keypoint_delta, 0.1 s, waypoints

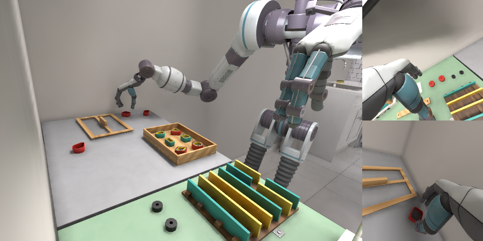R -306 345 1164, 0 100 0, -97 0 26, 58, tips 21 19 153, 33 97 154, 9 97 154. L 227 83 344, 0 100 0, 78 0 63, 119, tips 22 14 152, 30 -130 154, 6 -130 154. Base. Camera 416, 2 34 94, 100 -7 0

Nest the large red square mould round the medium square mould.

R498514501502502498494500505t500500500i500500500 L500500500 B500500500
